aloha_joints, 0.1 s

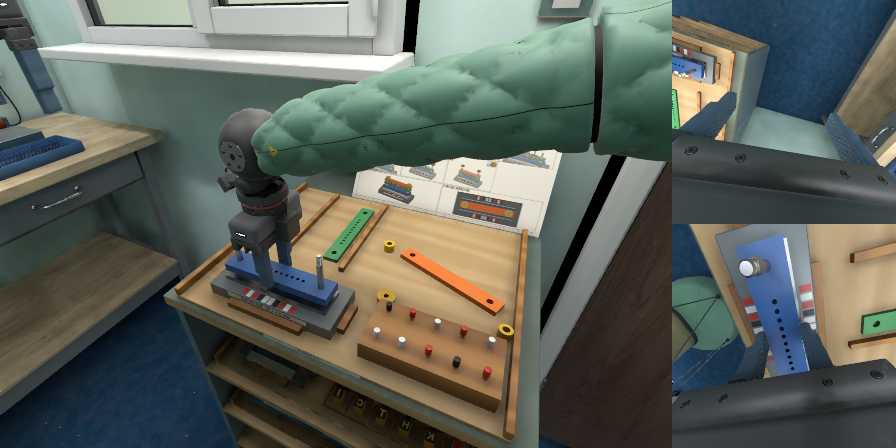R joints 115 21 -109 110 -71 74 -2, 648 79 68, 0 0 -100, 100 -8 0, 40. L joints -8 128 26 114 130 -87 34, 589 404 324, 0 0 -100, 0 100 0, 110. Torso joints 472. Base. Camera 309 -170 431, 76 32 -56, 37 -93 -3
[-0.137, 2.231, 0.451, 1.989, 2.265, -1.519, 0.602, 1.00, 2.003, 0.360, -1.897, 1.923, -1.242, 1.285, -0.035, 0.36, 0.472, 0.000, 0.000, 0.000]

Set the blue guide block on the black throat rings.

[-0.138, 2.231, 0.451, 1.988, 2.265, -1.518, 0.601, 1.00, 2.001, 0.359, -1.897, 1.923, -1.243, 1.286, -0.037, 0.47, 0.472, 0.000, 0.000, 0.000]
